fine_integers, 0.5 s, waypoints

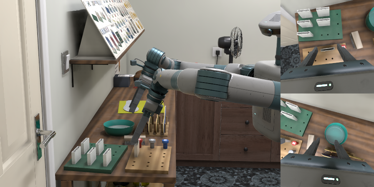R 634 -283 948, 42 -7 -91, -16 -99 0, 64. L 661 -17 903, 41 -12 -91, -29 -96 0, 86. Base. Camera 931 1588 1446, -17 -96 -22, -98 18 -1
63385,-28276,94820,30259,-2435,6678,6434,66094,-1707,90294,29727,-4471,6609,8574,0,0,0

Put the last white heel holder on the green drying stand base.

63379,-28294,94818,30250,-2423,6688,6434,65998,-1777,85098,29771,-4376,6608,8574,2,-4,-3
